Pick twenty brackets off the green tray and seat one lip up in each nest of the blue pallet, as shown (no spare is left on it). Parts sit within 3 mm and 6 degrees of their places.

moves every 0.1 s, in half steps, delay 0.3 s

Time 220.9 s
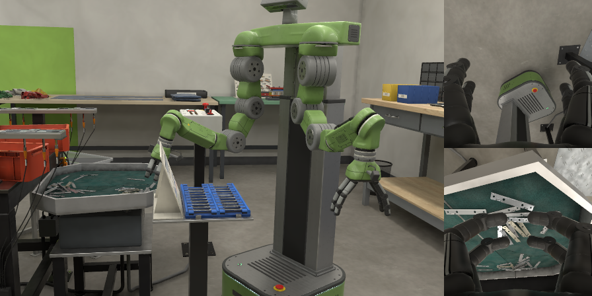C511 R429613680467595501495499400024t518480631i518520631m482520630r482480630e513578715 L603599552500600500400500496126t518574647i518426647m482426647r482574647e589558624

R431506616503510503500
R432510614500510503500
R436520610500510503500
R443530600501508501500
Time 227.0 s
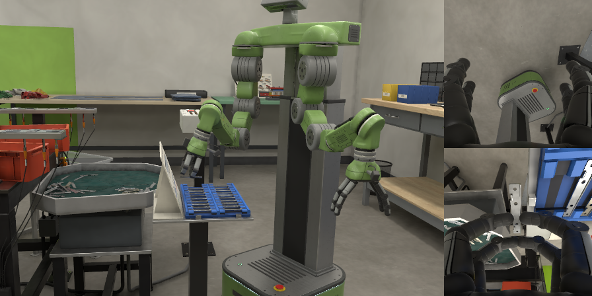C511 R470598633465594496512500401006t518488631i518510631m482505630r482494630e517574702 L603600552500600500400500496126t518574647i518426647m482426647r482574647e589558624

R494522489
R497512500
Rt500505497i500494497m500496498r500504498
Rt500503498i500496499m500498499r500502499
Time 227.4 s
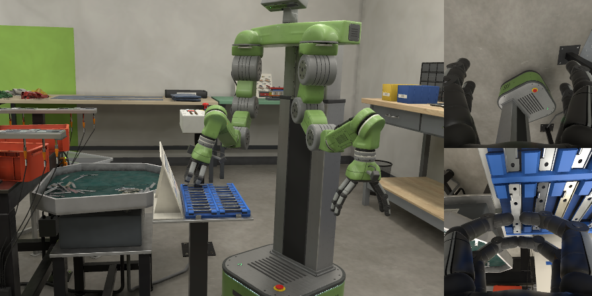C511 R473603623466594497512501401006t518488631i518510631m482505630r482494630e517572694 L603600551500600500400500496126t518574647i518426647m482426647r482574647e589558624

Ri500495497m500497498r500503498
Ri500496498r500503498
Rt500501499i500499499m500499499r500501499
R501498501t500499500i500501500m500501500r500499500
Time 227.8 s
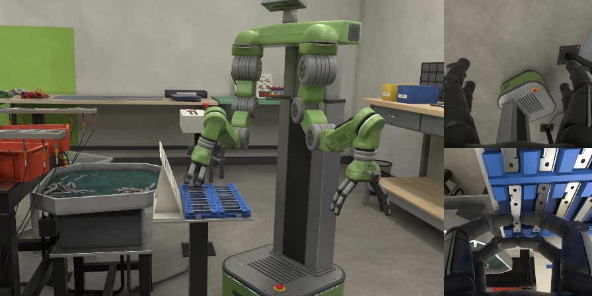C511 R473604623466594496512500401006t518488631i518510631m482506630r482493630e517572694 L603600552500600500400500496126t518574647i518426647m482426647r482574647e589558624

hold
R499496501t500497500i500502500m500502500r500498500
R499494501t500495500i500505500m500507500r500493500
R499488501t500491500i500510500m500513500r500488500
R501470501t500487500i500515500m500518500r500483500
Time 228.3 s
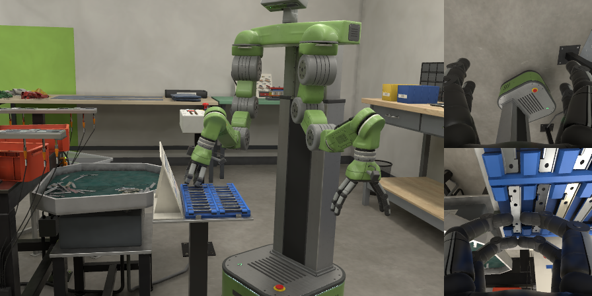C511 R473604623466594496512500401007t518487630i518510631m482507630r482492630e517572694 L603600552500600500400500496126t518574647i518426647m482426647r482574647e589558624

R504448504t500488501i500513500m500516501r500485500
R509416508t501494501i500509500
R515394514
R525388520
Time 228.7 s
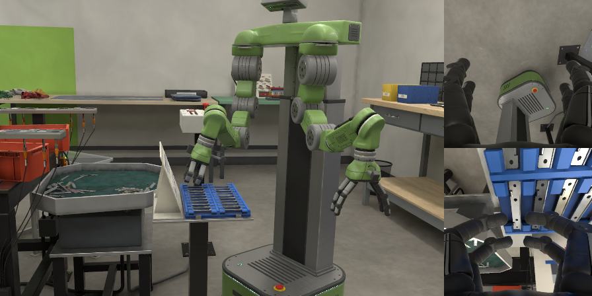C511 R473601623466594496512500401025t518478631i518519631m482518630r482482630e517571694 L603600552500600500400500496126t518574647i518426647m482426647r482574647e589558624

R535394530t500500499
R554422545
R576456559
R573484560
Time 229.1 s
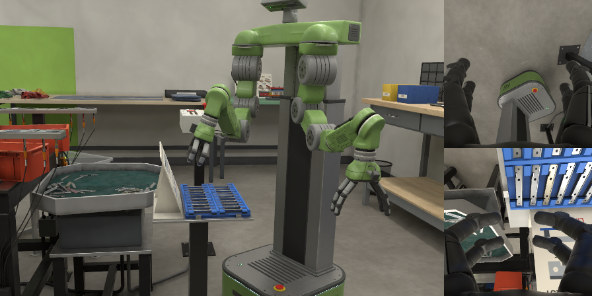C511 R476581625466594495512499401040t519472632i518528631m482528631r482472630e517562692 L603600551500600500400500496126t518574647i518426647m482426647r482574647e589558624

R554496545
R531500526
hold
hold
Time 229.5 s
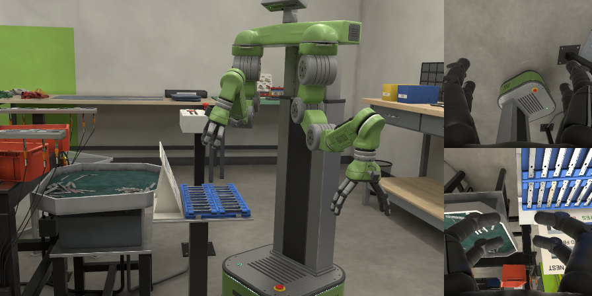C511 R491570637465594495512499401040t519472630i518528631m482528631r482472630e524549707 L603599552500600500400500496126t518574647i518426647m482426647r482574647e589558624

hold
hold
R502500504
hold
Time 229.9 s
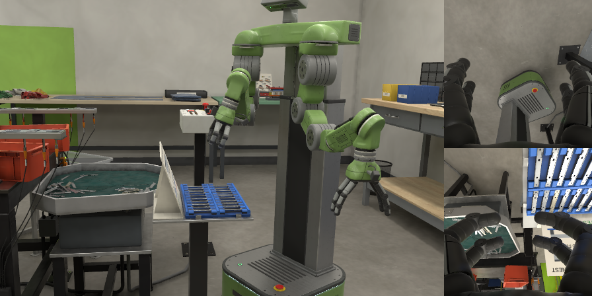C511 R493570639466594496512500401040t519472630i518528631m482528631r482472630e525549708 L603600551500600500400500496126t518574647i518426647m482426647r482574647e589558624

hold
hold
hold
hold
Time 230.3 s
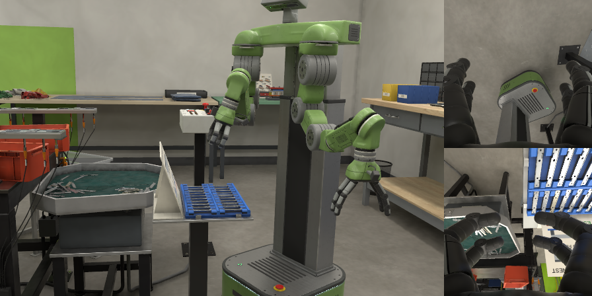C511 R493570639466594496512500401040t519472630i518528631m482528631r482472630e525548708 L603600552500600500400500496126t518574647i518426647m482426647r482574647e589558624

hold
hold
hold
hold
